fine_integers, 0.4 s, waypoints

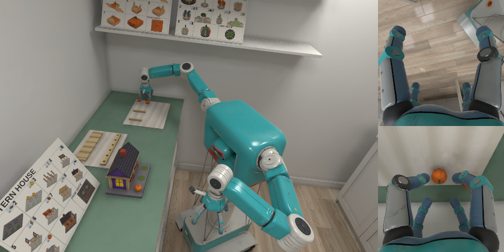R 295 -759 71, -14 -25 -96, 24 -95 21, 52, tips 0 -33 123, 33 0 123, 0 33 123, -32 0 123. L 386 326 139, 0 0 -100, 0 -100 0, 126, tips 0 73 123, 73 0 123, 0 -73 123, -73 0 123. Base. Camera 770 742 934, -41 -71 -58, -89 44 10
29457,-75943,7059,28807,3345,-2530,5221,0,-3285,12317,3264,0,12324,0,3276,12311,-3238,0,12329,38553,32615,13863,31413,1,-21,12610,0,7273,12312,7279,0,12308,0,-7278,12309,-7280,0,12308,0,0,0

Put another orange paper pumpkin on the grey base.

28566,-76625,3374,28811,3340,-2544,3646,0,-2416,12315,2443,0,12325,0,2455,12311,-2385,0,12331,38555,32612,13855,31413,0,-10,12610,0,7273,12311,7280,0,12308,0,-7278,12309,-7281,0,12308,3,6,-9
